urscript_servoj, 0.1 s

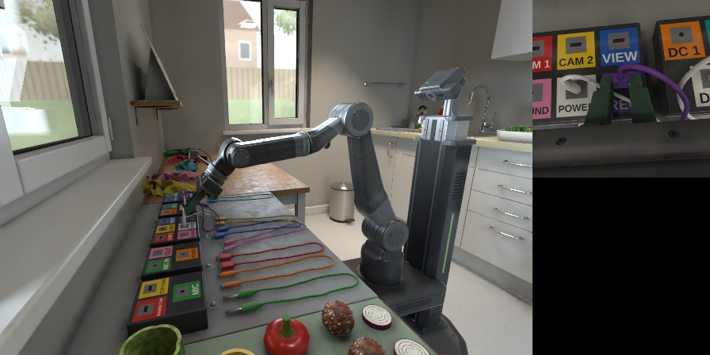R joints -1 30 66 -1 42 2, 736 -55 821, 67 0 -74, -1 -100 0, 16. Torso joints 96. Base. Camera 712 714 1103, -27 -93 -25, -96 28 -2
servoj([-0.0201, 0.5247, 1.1517, -0.0259, 0.7308, 0.0408])
rq_move(218)
set_torso([0.096])
set_base([0.000, 0.000, 0.0000])

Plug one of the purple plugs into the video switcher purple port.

servoj([-0.0205, 0.5304, 1.1610, -0.0275, 0.7226, 0.0422])
rq_move(255)
set_base([0.000, 0.000, 0.0001])
